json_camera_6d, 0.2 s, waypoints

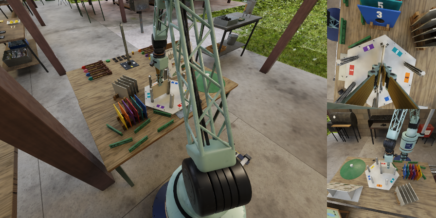R -31 -219 1070, 0 67 74, -61 -59 53, 4. Base. Camera 848, 0 -67 -74
{"arm": {"position": [-0.031, -0.219, 1.070], "rotation": [-0.795, 0.450, -0.406, -0.606, -0.592, 0.531], "gripper": 0.004}, "base": [0.000, 0.000, 0.000]}

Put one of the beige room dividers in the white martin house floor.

{"arm": {"position": [-0.031, -0.206, 1.084], "rotation": [-0.795, 0.452, -0.404, -0.606, -0.595, 0.527], "gripper": 0.000}, "base": [0.000, 0.000, 0.000]}
